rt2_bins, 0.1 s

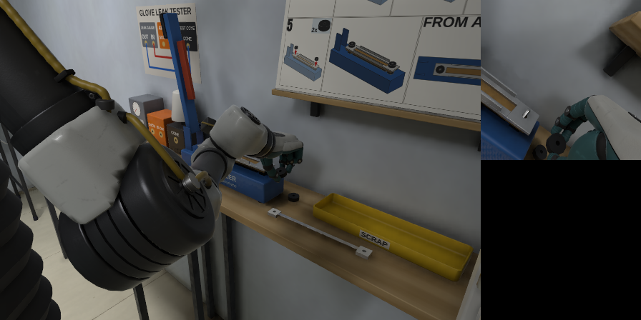R 431 -506 92, 28 -19 -94, 77 -55 33, 20, tips 14 29 124, 24 64 126, 6 63 124, -10 43 56, -22 42 51. Base. Camera -237 -477 424, 91 9 -41, 8 -100 -3

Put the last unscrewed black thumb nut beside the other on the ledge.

0 125 119 117 138 142 126 243 128 129 128 128 128 128 128 128 128 128 128 128 128 128 128 128 128 128
